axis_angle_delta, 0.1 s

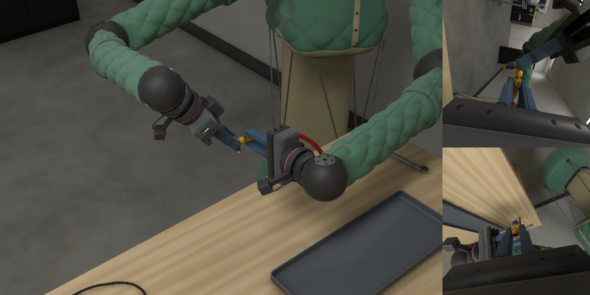R 805 -374 993, -18 63 -76, -96 -27 0, 15. L 794 -331 988, -81 -58 -9, -10 -2 99, 15. Camera 1721 -398 1663, -80 0 -60, 4 100 -5

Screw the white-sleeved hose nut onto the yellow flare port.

right position: 0.0 0.0 0.0; rotation: 0.86 0.49 -0.15 0.1; gripper: 0.0
left position: -0.1 0.0 0.0; rotation: -0.40 -0.40 -0.83 0.1; gripper: 0.0
